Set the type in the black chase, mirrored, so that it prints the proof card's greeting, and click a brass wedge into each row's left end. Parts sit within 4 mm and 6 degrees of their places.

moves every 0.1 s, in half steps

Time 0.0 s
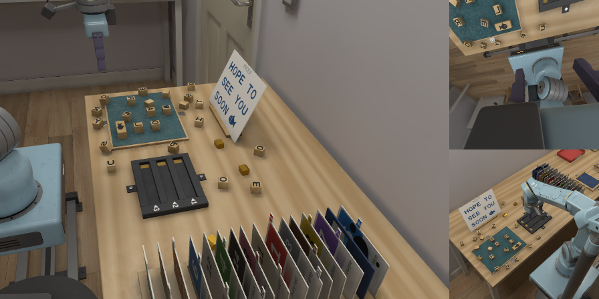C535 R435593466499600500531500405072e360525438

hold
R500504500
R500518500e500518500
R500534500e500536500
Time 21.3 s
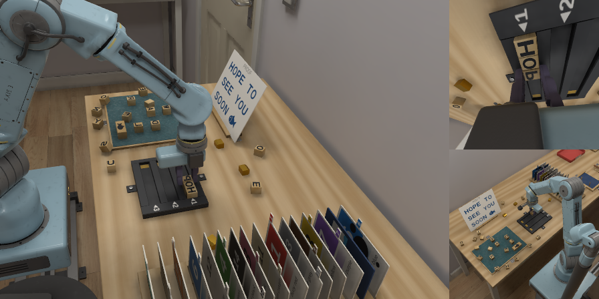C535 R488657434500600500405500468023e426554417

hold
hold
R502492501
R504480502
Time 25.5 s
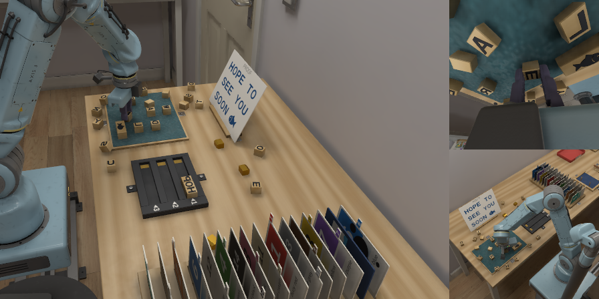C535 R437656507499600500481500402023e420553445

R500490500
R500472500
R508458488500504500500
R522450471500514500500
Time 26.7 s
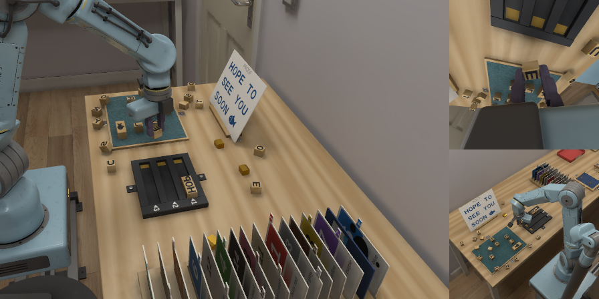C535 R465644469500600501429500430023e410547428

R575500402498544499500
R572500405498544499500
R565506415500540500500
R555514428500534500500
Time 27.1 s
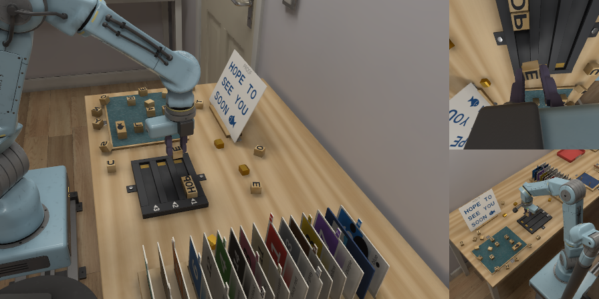C535 R482645446499600500409499460023e417549422

R539522449499524497500
R521528472499512497500
R508524488500506500500
R502512496
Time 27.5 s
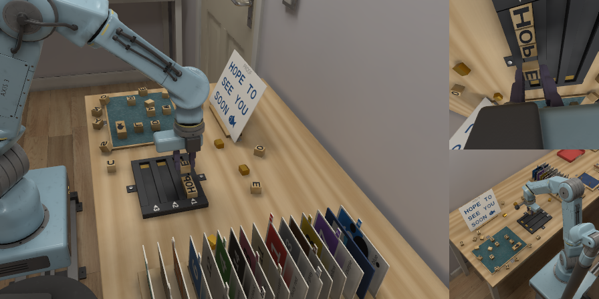C535 R487650440500600500405500468023e422552420

hold
hold
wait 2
R501508498
R502518495
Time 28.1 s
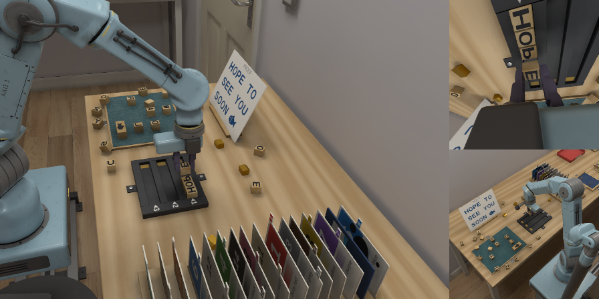C535 R487652440500600500405500468023e422552420

R502526495
R501524498
R500518500e510506492
R501512498
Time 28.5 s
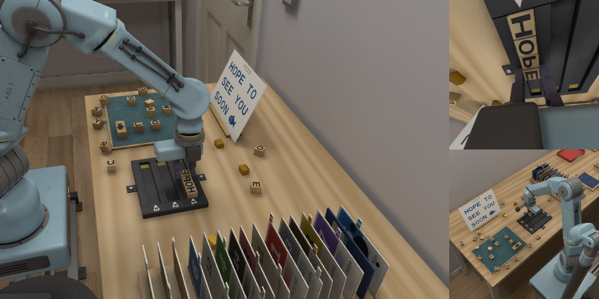C535 R487656439500600500405500468023e425554419

hold
R501502498
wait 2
R500500500498500499510
R500500500498500499507
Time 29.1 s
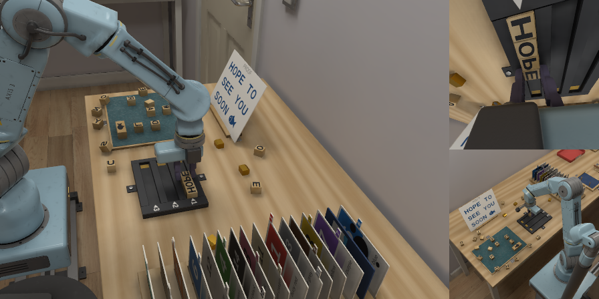C535 R487657439500600500405500468024e426554418

hold
hold
R500494500
R502482501
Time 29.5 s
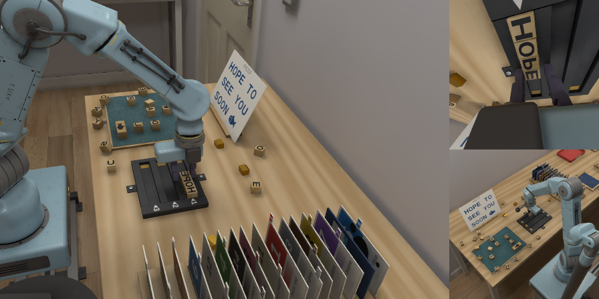C535 R487657439500600499405500468030e426554418

R500468509500498500500
R493456525500494500500
R479458552500492500504
R467476577500488500500
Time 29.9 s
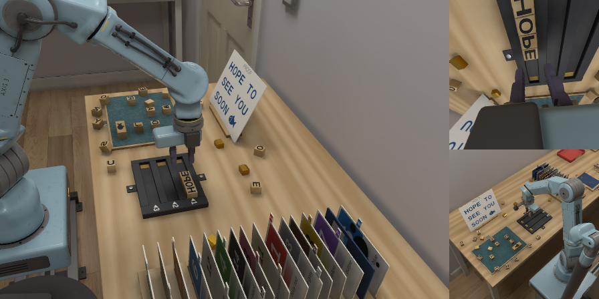C535 R486649443500600499406500466030e421551421

R460490596500484500500
R455498607502482501500
R455500609502482501500e501502531
R455500613500480500500e507504534
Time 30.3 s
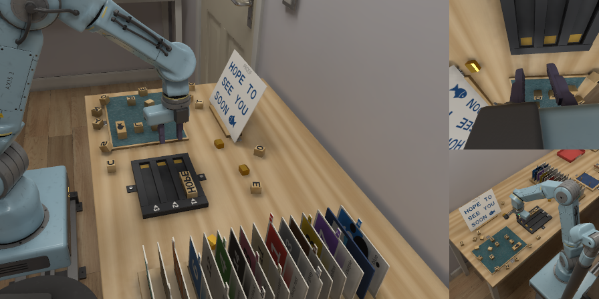C535 R476647467500600500412500453034e419550429

R454500615500480500500e511506538
R453500613500482500500e514508542
R454500611500482500500
R454500611502482501500
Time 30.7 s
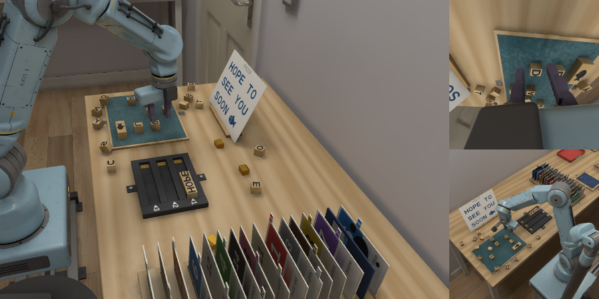C535 R466647493500600499419500441034e422552438

R456500612502482501500
R457500608500482500500
R458502602500482500500
R465508585502486501500
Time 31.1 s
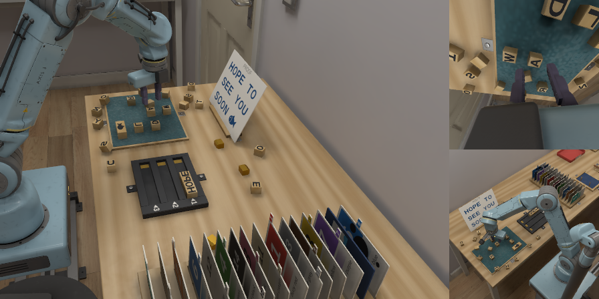C535 R456647517500600499428500430034e425557451

R474512563502490501500e518522537
R484518541500494500500
R494516519500496500500
hold
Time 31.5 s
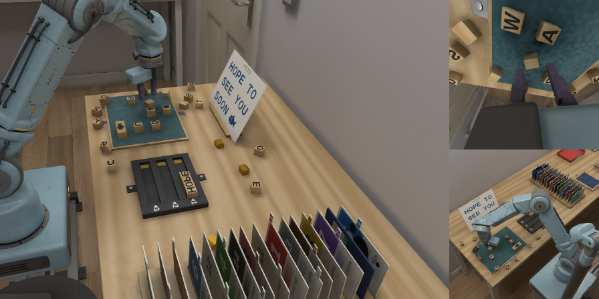C535 R452650526500600499432499427034e429561458

R500502500
hold
hold
hold
R501512498503500499500
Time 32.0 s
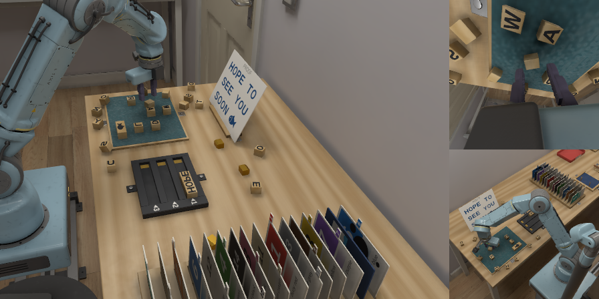C535 R452651527500600500432500426034e429561458

R500522500503498499500
R500522500
R500518500
R500514500
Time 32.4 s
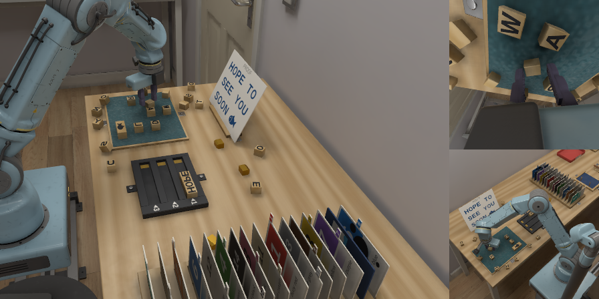C535 R452655527500600501433501426034e430562459

R502508501
R500502500
hold
hold
hold
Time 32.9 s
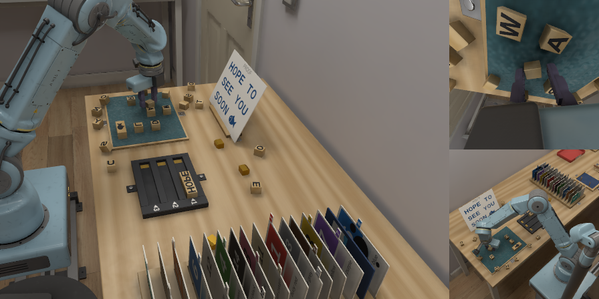C535 R452656527500600501433501426034e430562459

R500500500500500500485
hold
hold
hold
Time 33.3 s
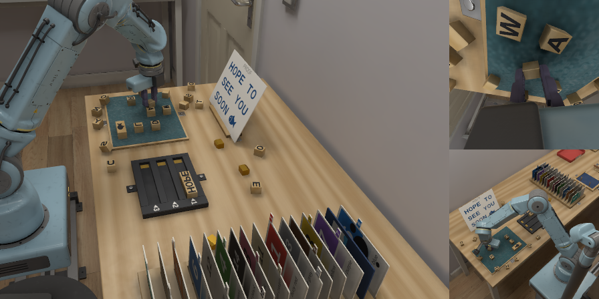C535 R452656527500600501433501426024e430562459

hold
R500500500500500500494
R500490500
R500470500
